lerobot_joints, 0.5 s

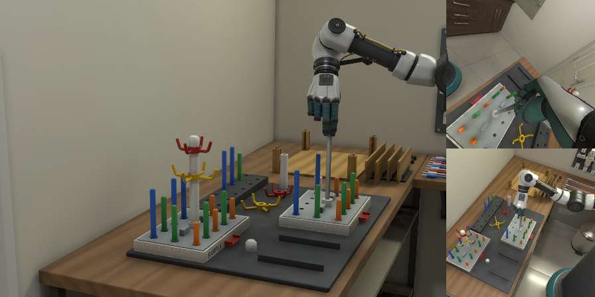R joints 67 15 46 46 -109 -76, 612 -272 232, 0 0 -100, 17 99 0, 4, tips 15 38 124, 23 58 125, 6 57 125, -10 40 62, -21 39 56. Torso joints 440. Base. Camera 849 1311 541, 2 -98 -22, -100 -2 0
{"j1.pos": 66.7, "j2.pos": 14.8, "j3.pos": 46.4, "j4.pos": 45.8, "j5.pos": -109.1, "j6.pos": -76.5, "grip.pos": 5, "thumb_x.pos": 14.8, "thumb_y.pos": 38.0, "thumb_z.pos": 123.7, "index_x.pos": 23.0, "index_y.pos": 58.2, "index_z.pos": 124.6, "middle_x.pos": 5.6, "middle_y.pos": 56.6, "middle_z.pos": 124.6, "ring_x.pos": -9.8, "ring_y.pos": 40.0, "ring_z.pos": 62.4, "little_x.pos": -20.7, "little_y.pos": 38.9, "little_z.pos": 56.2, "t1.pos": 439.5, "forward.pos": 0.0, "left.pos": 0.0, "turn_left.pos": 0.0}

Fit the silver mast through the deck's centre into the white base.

{"j1.pos": 49.5, "j2.pos": 15.2, "j3.pos": 78.5, "j4.pos": 38.5, "j5.pos": -99.5, "j6.pos": -35.3, "grip.pos": 0, "thumb_x.pos": 15.9, "thumb_y.pos": 49.0, "thumb_z.pos": 120.6, "index_x.pos": 23.1, "index_y.pos": 55.0, "index_z.pos": 123.6, "middle_x.pos": 5.7, "middle_y.pos": 51.3, "middle_z.pos": 122.7, "ring_x.pos": -9.7, "ring_y.pos": 40.4, "ring_z.pos": 58.2, "little_x.pos": -20.7, "little_y.pos": 39.4, "little_z.pos": 52.3, "t1.pos": 439.5, "forward.pos": 0.0, "left.pos": 0.0, "turn_left.pos": 0.0}
